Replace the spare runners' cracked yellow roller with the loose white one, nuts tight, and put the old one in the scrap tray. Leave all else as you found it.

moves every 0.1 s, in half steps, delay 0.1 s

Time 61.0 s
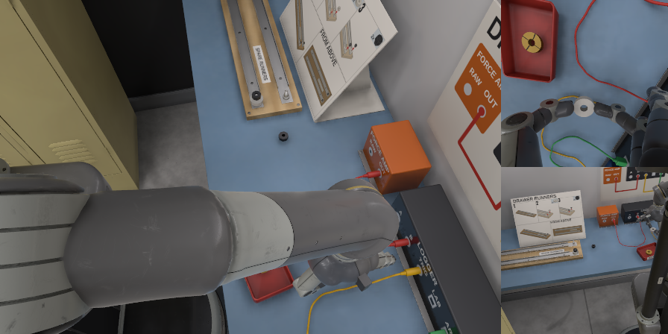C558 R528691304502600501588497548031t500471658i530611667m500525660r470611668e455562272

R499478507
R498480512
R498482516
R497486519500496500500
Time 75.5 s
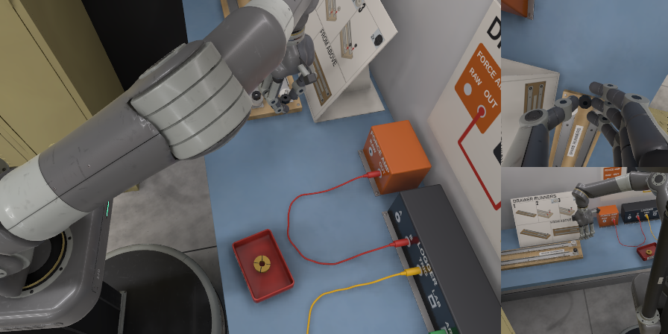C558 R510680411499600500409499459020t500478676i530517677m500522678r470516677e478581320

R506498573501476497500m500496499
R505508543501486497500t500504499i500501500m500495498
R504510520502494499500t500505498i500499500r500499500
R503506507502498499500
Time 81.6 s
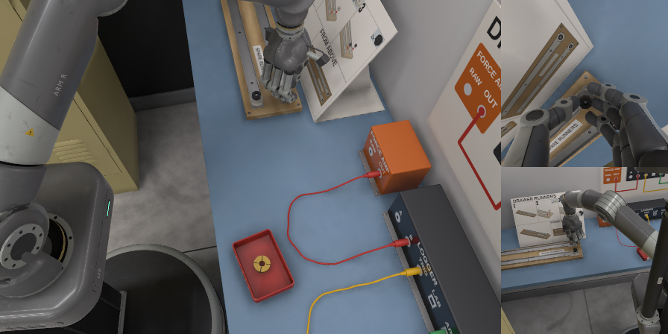C558 R512692426500600500435500424019t500480676i530513676m500522678r470513676e437581377

hold
R499502498500498500500t500505498m500494498
R499502498500496500500t500501500m500499500
R499502498500492500500t500498500i500502500m500502500r500502500
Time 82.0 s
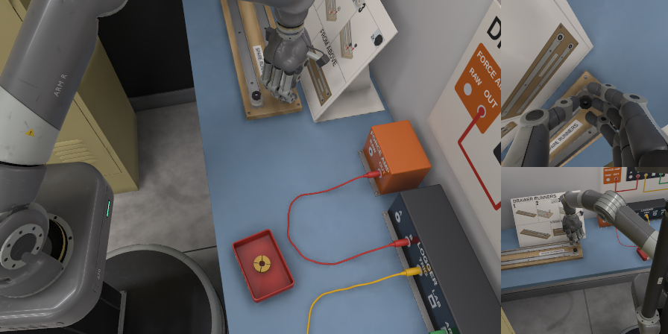C558 R512692426500600500435500424019t500479676i530513676m500522679r470513676e437581377

R497502499500482500500t500497500i500503500m500503500r500503500
R497502499500446500500t500496500i500505500m500504500r500505500
R499500498500410500500t500493500i500510501m500506500r500509501
R501498497500394500500t500493500i500510502m500502500r500510502
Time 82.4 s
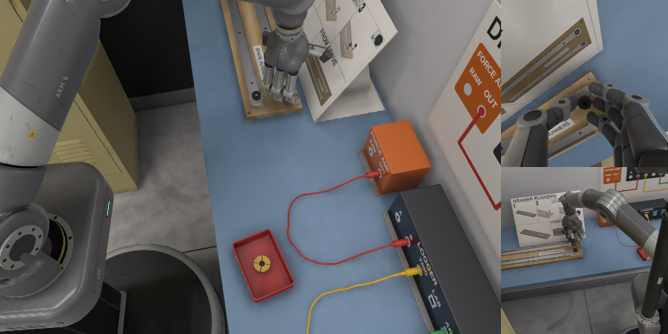C558 R512692425500600500462500408027t500475676i530516676m500526679r470516676e438580376

R501498497500390500500t500495500i500508502r500508502
R500500500500390500500t500498500i500505501r500505501
R502500499500392500500
R502500499501392502500t500501500r500502500
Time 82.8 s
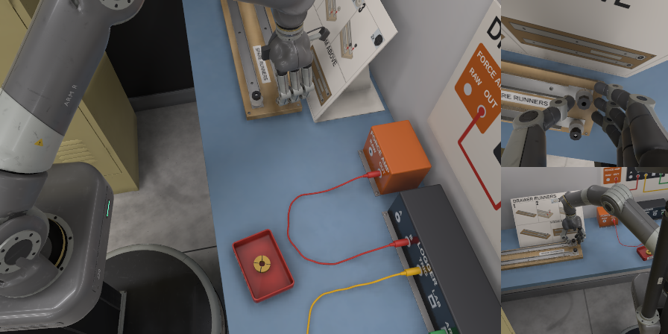C558 R512693425500600499544499410034t500470676i530526678m500527679r470525678e444577371

R500500500501390502500
R500500500500390500500
R500500500500392500500
R500500500501392502500
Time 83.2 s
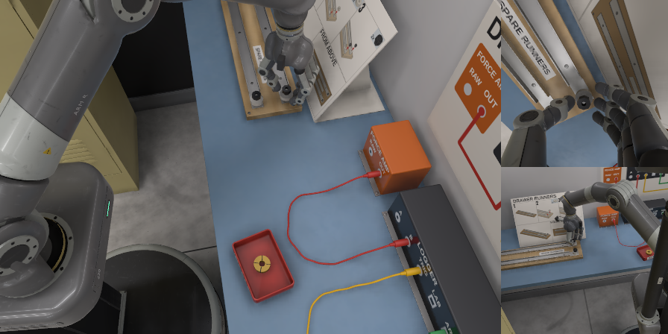C558 R512693425500600499596500474033t500471676i530527678m500527679r470527678e449577365

R500500500501392502500
R500500500500392500500
R498498501500394500500
R500500500500396500500
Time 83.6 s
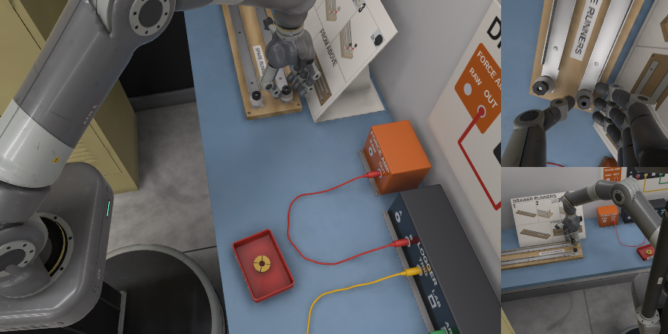C558 R512693425500600500584500554033t500471676i530527678m500527679r470527678e454577360

R500500500500396500500
R500500500501398502500
R498500501501396502500
R499500498500396500500
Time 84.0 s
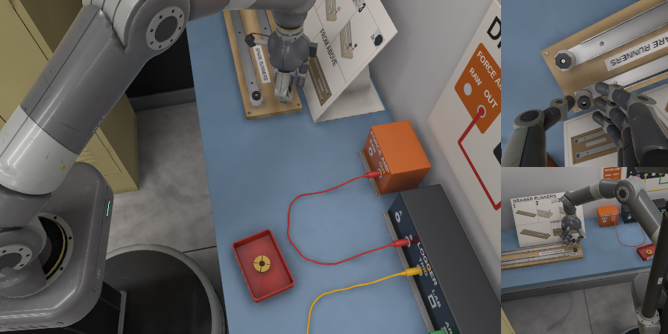C558 R512693425500600500519500598033t500471676i530527678m500527679r470527678e459578356

R499498498500396500500
R500498500500396500500
R500500500500396500500
R499502498500398500500
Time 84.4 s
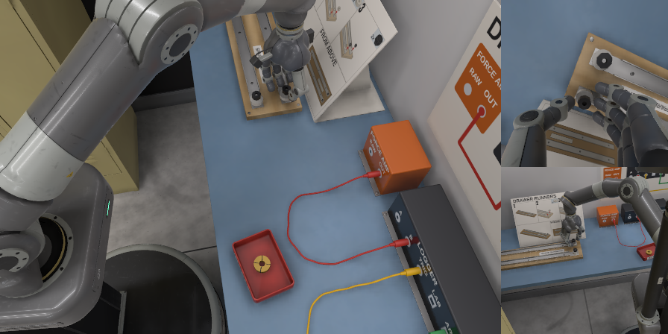C558 R512692425500600500442500581033t500471676i530527678m500527679r470527678e463579352

R499500498500400500500
R500500500500400500500
R500500500500400500500
R500500500500402500500
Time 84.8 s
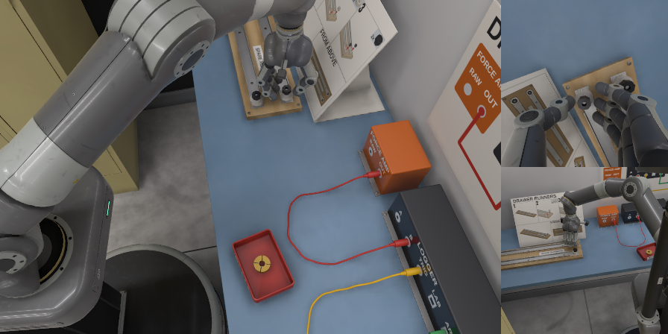C558 R511693425500600500401500516033t500471676i530527678m500527679r470527678e467581348

R501500497500402500500e522514480
R501500497500406500500e538528465
R500500500500438500500
Re513512488
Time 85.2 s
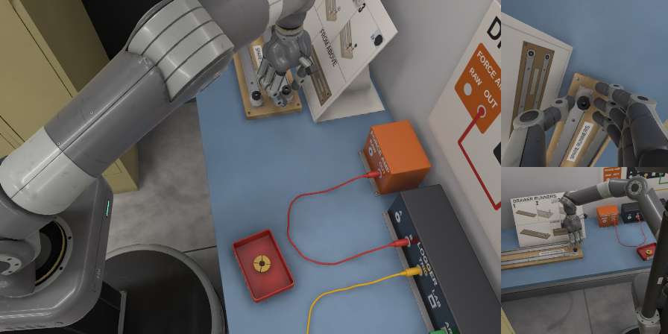C558 R512693425500600500415500448033t500471676i530527678m500527679r470527678e473585343

hold
R501500497
hold
hold
